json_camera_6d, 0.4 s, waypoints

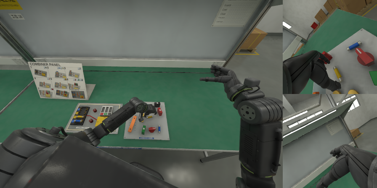R 279 -88 419, -65 -39 65, 72 -59 37, 81, tips 13 -10 103, 18 89 104, 3 90 105, -11 90 102, -24 88 86. L 65 151 720, -3 57 82, -96 20 -17, 41, tips 13 -2 105, 13 -76 105, 5 -36 62, -8 -34 56, -18 -33 50. Base. Camera 1548, 0 -64 -77
{"right": {"position": [0.279, -0.088, 0.419], "rotation": [-0.244, -0.706, -0.664, 0.716, -0.593, 0.368], "gripper": 0.081, "thumb": [0.013, -0.010, 0.103], "index": [0.018, 0.089, 0.104], "middle": [0.003, 0.090, 0.105], "ring": [-0.011, 0.090, 0.102], "little": [-0.024, 0.088, 0.086]}, "left": {"position": [0.065, 0.151, 0.720], "rotation": [0.266, 0.793, -0.548, -0.964, 0.204, -0.173], "gripper": 0.041, "thumb": [0.013, -0.002, 0.105], "index": [0.013, -0.076, 0.105], "middle": [0.005, -0.036, 0.062], "ring": [-0.008, -0.034, 0.056], "little": [-0.018, -0.033, 0.050]}, "base": [0.000, 0.000, 0.000]}

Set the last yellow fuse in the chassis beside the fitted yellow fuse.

{"right": {"position": [0.279, -0.088, 0.419], "rotation": [-0.244, -0.706, -0.665, 0.716, -0.594, 0.367], "gripper": 0.081, "thumb": [0.013, -0.010, 0.103], "index": [0.018, 0.089, 0.104], "middle": [0.003, 0.090, 0.105], "ring": [-0.011, 0.090, 0.102], "little": [-0.024, 0.088, 0.086]}, "left": {"position": [0.065, 0.167, 0.739], "rotation": [0.266, 0.794, -0.547, -0.964, 0.205, -0.172], "gripper": 0.036, "thumb": [0.013, -0.006, 0.105], "index": [0.013, -0.071, 0.105], "middle": [0.005, -0.036, 0.062], "ring": [-0.008, -0.034, 0.055], "little": [-0.018, -0.033, 0.050]}, "base": [0.000, 0.000, 0.000]}
